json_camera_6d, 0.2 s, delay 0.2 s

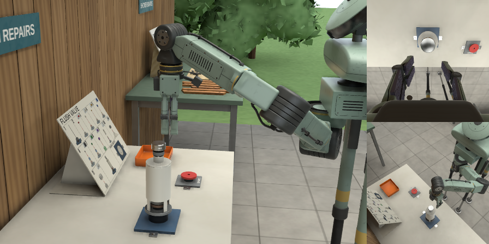R -34 7 1297, 0 96 29, 12 -29 95, 64. Base. Camera 691, 2 -96 -29
{"arm": {"position": [-0.034, 0.007, 1.297], "rotation": [-0.993, -0.037, 0.110, 0.117, -0.288, 0.951], "gripper": 0.064}, "base": [0.000, 0.000, 0.000]}

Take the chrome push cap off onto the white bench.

{"arm": {"position": [-0.070, 0.020, 1.305], "rotation": [-0.993, -0.049, 0.106, 0.116, -0.283, 0.952], "gripper": 0.064}, "base": [0.000, 0.000, 0.000]}
